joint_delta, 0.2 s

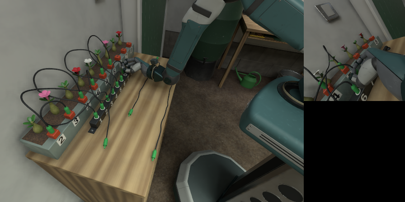R joints -24 59 109 -71 84, 646 293 927, 48 86 -16, 87 -49 1, 0, tips 18 38 106, 19 52 108, 7 45 62. Torso joints 657. Base. Camera 112 580 1335, 50 -47 -72, -64 -77 6

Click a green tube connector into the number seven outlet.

R500490505514472501t500506497i501493496m500500500 B500500500
